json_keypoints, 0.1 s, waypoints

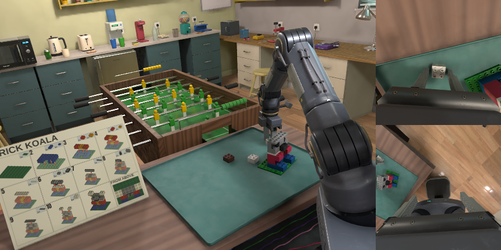R 376 -34 380, 0 0 -100, 0 -100 0, 110. L 532 381 23, 0 0 -100, -87 -50 0, 48. Base. Camera -637 341 642, 86 29 -41, 28 -96 -10
{"right": {"points": [376.3, -33.6, 499.7, 376.3, 31.2, 379.6, 376.3, -98.8, 379.8]}, "left": {"points": [532.0, 380.4, 143.4, 502.7, 363.8, 23.3, 561.3, 397.4, 23.4]}, "base": [0.0, 0.0, 0.000]}

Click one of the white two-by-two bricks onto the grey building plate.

{"right": {"points": [376.4, -34.7, 499.3, 376.5, 30.2, 379.2, 376.5, -99.8, 379.3]}, "left": {"points": [532.5, 380.7, 143.4, 518.9, 372.9, 23.4, 545.1, 388.3, 23.3]}, "base": [-0.1, -0.1, 0.000]}
